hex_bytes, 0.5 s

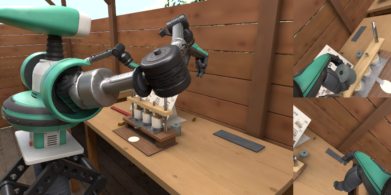R 185 166 864, 0 100 0, 81 0 59, 60, tips 15 9 124, 23 84 125, 6 84 125, -10 40 66, -21 39 59. L -43 271 1156, 0 100 0, -98 0 -22, 50, tips 15 -15 124, 24 -80 125, 6 -80 125, -10 -43 56, -22 -42 51. Base. Camera 553, -1 28 96, 100 3 0

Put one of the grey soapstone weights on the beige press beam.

8008008008008008006088008008008008008008008008008008008008008008007FC7FF8B07F681A7FEA25800800800800800800800800800800800800800800800800800800
